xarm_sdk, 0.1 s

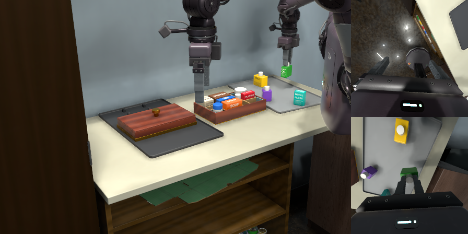R 191 -722 135, 0 0 -100, -53 -85 0, 20. L 463 228 330, 0 0 -100, 0 -100 0, 110. Base. Camera 345 1234 682, 17 -91 -39, -99 -17 -4
right.set_servo_cartesian([190.6, -721.6, 134.6, 179.9, -0.2, -31.7])
right.set_gripper_position(156)
left.set_servo_cartesian([463.2, 227.5, 330.4, -179.9, 0.1, 0.0])
left.set_gripper_position(850)
base.move(0.0, 0.0, 0.0)

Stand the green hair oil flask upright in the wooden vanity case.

right.set_servo_cartesian([215.1, -697.6, 151.7, 179.9, -0.2, -24.2])
right.set_gripper_position(136)
left.set_servo_cartesian([463.3, 227.6, 330.3, -179.9, 0.1, 0.0])
base.move(0.1, 0.0, 0.0)
